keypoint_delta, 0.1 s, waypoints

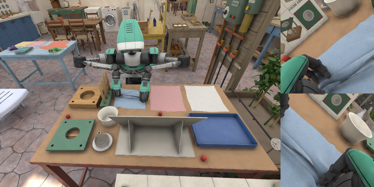R -189 681 810, 1 100 -3, 2 -3 -100, 2, tips 15 28 124, 20 43 123, 4 47 125, -13 47 121, -27 49 110. L -7 681 779, -6 100 0, 18 1 98, 45, tips 15 -23 123, 20 -77 125, 4 -89 125, -13 -84 121, -27 -83 111. Base. Camera 696, -2 63 77, 100 3 0

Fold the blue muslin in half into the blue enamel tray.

R499505500501499498501500507t500500500i500503501m500499500r500501500l500500500 L501503498493500464506500533t502475492i500513498m500511499r500504500l500500498 B500500500
